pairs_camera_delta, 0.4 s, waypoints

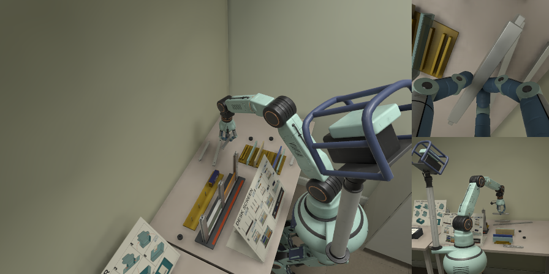R 127 8 1512, 9 70 71, -86 -30 40, 10, tips 0 -19 146, 7 8 143, -6 8 143. Base. Camera 1266, -8 -69 -72

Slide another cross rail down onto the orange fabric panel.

position x=-26 y=+36 z=-146 rotation rx=-0.3 ry=-1.7 rz=-1.0 grip=-10 thumb thumb_x=+0 thumb_y=+17 thumb_z=-8 index index_x=-8 index_y=-10 index_z=-7 middle middle_x=+8 middle_y=-11 middle_z=-7 | base forward=+0 left=+0 turn_left=+0.0
